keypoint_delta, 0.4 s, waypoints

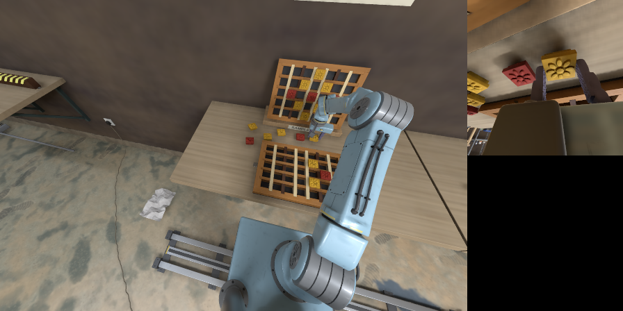R 421 623 590, 1 100 0, 94 -1 -35, 43. Base. Camera 657, 0 81 59, 100 0 0

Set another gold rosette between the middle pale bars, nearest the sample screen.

R479456474507500496490500503 B500500500
